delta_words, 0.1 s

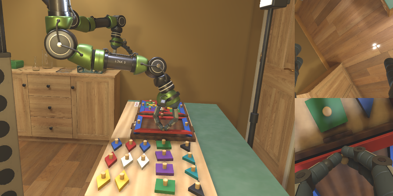R 79 360 942, -11 99 3, -96 -11 25, 3, tips 0 -12 145, 12 5 145, -12 12 147. L -153 171 1658, 33 88 34, -62 48 -63, 126, tips 0 75 145, 12 -74 147, -12 -74 147. Base. Camera 427, 1 25 97, 100 -4 0

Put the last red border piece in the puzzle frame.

R down 3 tipaway 2 close 3t500505498i500500500m500494498 L right 0 tipaway 0 B500500500
